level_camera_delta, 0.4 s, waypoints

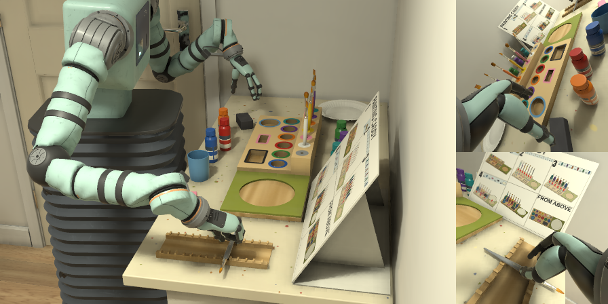R -22 732 1079, 9 90 44, 98 1 -22, 10, tips 13 23 104, 12 56 105, 5 36 62. L 27 660 1759, 0 100 0, -74 0 68, 80, tips 12 7 104, 18 -85 105, 3 -85 105. Base. Camera 780, -2 44 90, 100 3 0

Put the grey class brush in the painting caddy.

R500510501500501499501t500500500i500500500m500500500 L500500500500500500499t500500500i500500500m500500500 B500500500
